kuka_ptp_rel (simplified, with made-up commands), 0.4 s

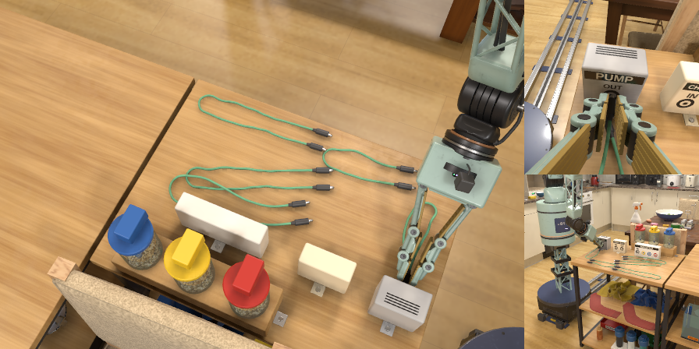R joints 8 65 130 70 42 -19, 445 153 806, -32 68 -66, 90 43 0, 11. Torso joints 229. Base. Camera 378 522 1795, 36 -25 -90, -62 -78 -3

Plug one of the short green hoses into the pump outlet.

PTP_REL {A1 -0.54, A2 0.85, A3 0.03, A4 0.76, A5 0.98, A6 -0.46}
GRIP(0.4)
